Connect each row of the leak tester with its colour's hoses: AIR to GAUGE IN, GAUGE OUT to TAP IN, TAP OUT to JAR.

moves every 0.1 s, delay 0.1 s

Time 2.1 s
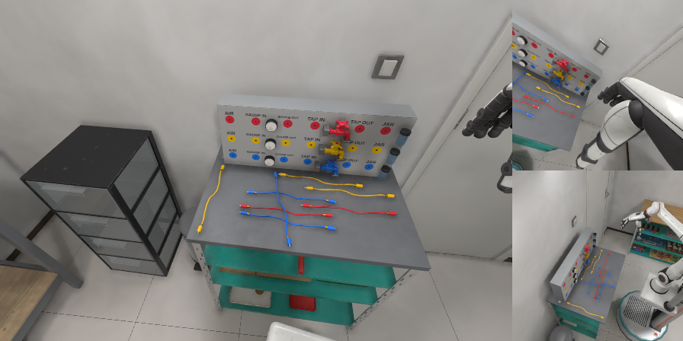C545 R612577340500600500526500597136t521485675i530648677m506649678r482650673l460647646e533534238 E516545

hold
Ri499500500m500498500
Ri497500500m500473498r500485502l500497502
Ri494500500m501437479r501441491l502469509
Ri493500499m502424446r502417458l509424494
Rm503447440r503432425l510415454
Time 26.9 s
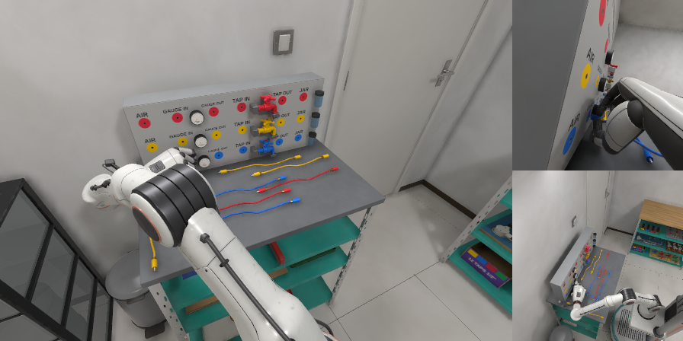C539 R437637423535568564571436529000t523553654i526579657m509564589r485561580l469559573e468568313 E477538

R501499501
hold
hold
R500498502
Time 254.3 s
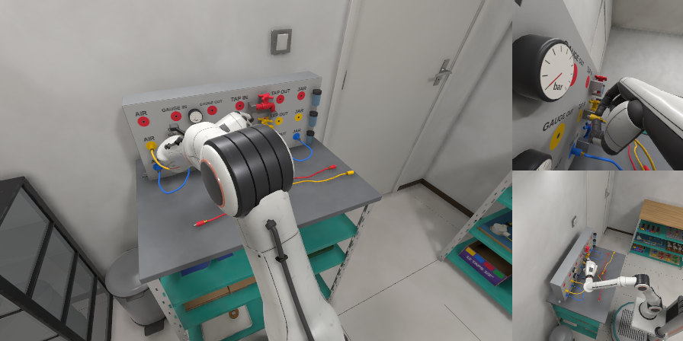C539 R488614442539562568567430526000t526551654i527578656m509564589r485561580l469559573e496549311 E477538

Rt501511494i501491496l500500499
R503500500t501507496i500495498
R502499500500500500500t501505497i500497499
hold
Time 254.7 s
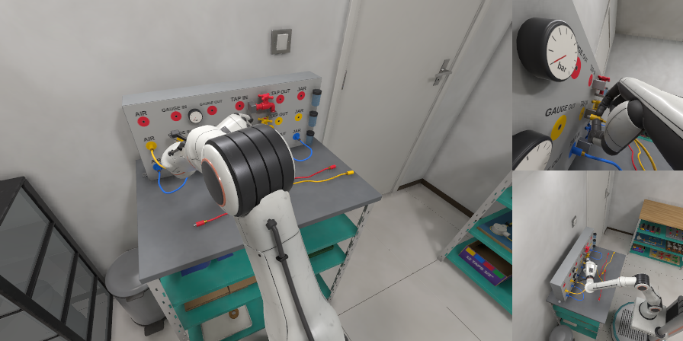C539 R488614443539561569564428527000t526551654i526579656m509564589r485561579l468559572e496549311 E477538

hold
Rt500505498i501495498
hold
hold
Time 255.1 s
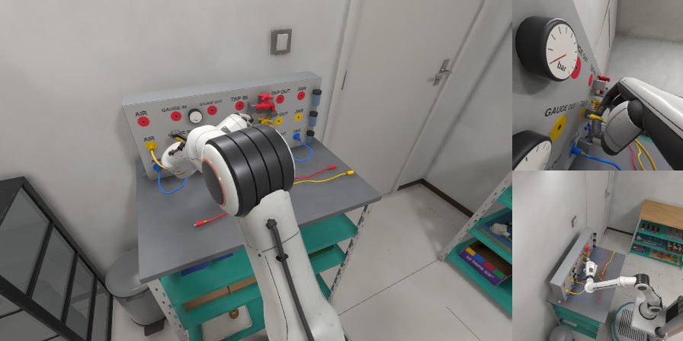C539 R488614443539561569564428527000t526551654i526579657m509564589r485561579l468559572e496549311 E477538

Rt500506498i501494498
hold
R502499499
hold
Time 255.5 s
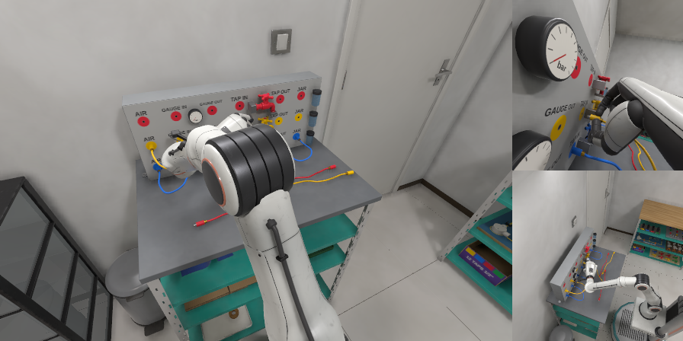C539 R488615443539561569564428527000t526551654i526579657m509564589r485561579l468559572e496549311 E477538

hold
hold
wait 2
R499498504t500508496i501493496l501500501
R498498508500501500500t501512495i502489494m500499501r500500501
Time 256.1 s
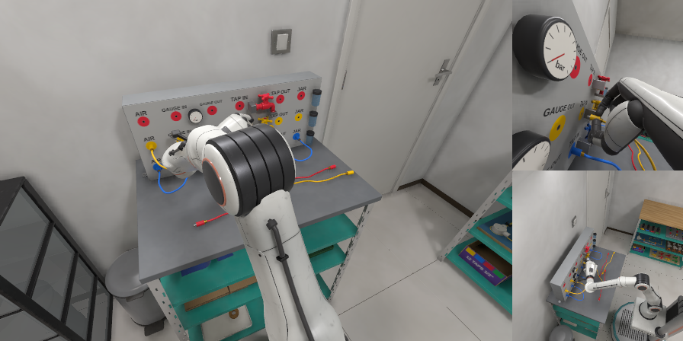C539 R488614444539561569564428527000t526551654i526579657m509564589r485561579l469559572e496549312 E477538

R498498508t501513494
R499499505i502488494r500500499
R499499503r500500499
R499499503m500501499
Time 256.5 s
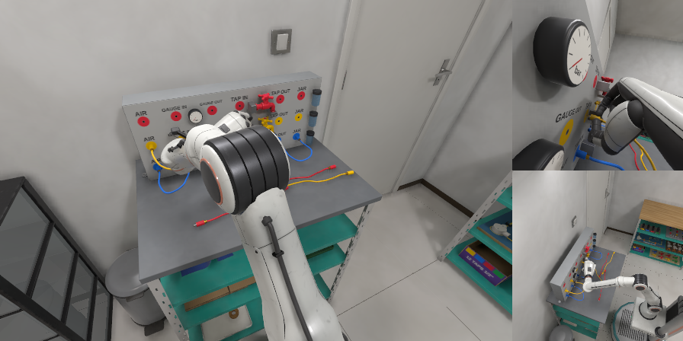C539 R487614447540561569564428527000t526551654i526579657m509563590r486561580l469559573e494551314 E477538

R500498502t501513494
R500499502501501501500t502514493i503487493
R499500501502502501500t502517492i503484492
R498501501502502501500t503519490i504482490
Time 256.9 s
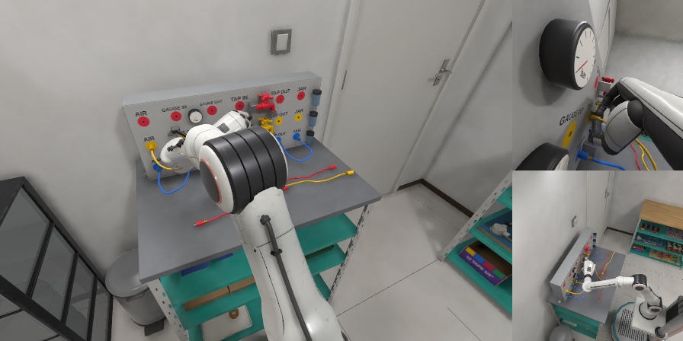C539 R487614447540560569565428525000t525551654i526578657m509564589r486561580l469559573e494552315 E477538

R499501501502502501500t503522488i504480488
R499500501502502501500t504524487i505478486
R500499501t504527485i505475484
hold
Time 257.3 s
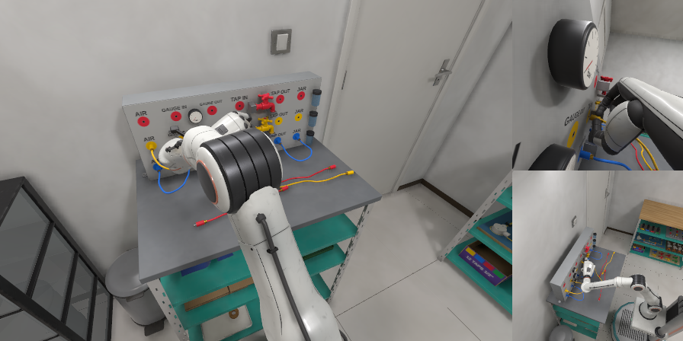C539 R486614448541559569567429521000t525552654i526578657m509564589r486561580l469559573e493553316 E477538

hold
Ri505475484
R499499502499499500500
R499498503498497499500
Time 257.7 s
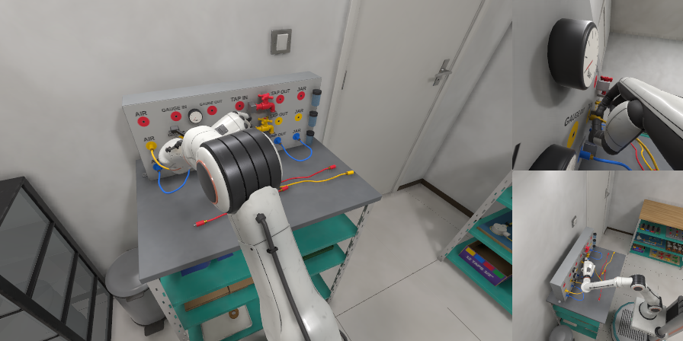C539 R486614448541559569567429522000t525552654i526578657m509564589r486561580l469559573e493553316 E477538

R499498505498497499500
R498498506
R497499507501501500500
R497500508502502501500
